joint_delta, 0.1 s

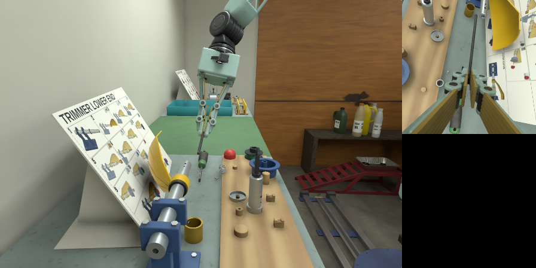R joints -1 43 100 52 37 -135, 889 175 148, 19 48 -86, 98 1 22, 4. Torso joints 147. Base. Camera 833 904 347, 9 -96 -28, -100 -9 -1

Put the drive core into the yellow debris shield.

R494517493533473469496 B500500500
